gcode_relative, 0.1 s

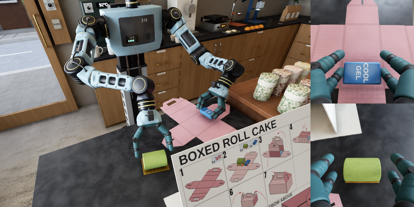R 683 -181 78, 64 -15 -76, -23 -97 0, 97, tips 19 -57 131, 19 57 131, -19 57 131, -19 -57 131. L 575 140 47, 13 -64 -75, -98 -20 0, 60, tips 19 38 131, 19 -38 131, -19 -40 131, -19 40 131. Base. Camera 1009 -309 522, -74 32 -59, 43 90 -4

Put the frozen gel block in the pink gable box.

T1 G91 G1 X3.2 Y-1.0 Z-5.7 A0.0 B0.0 C0.0 S96.6
T2 G91 G1 X0.1 Y0.0 Z-3.3 A0.0 B0.0 C0.0 S60.3
T2 M100 (middle) 0.0 1.1 0.0
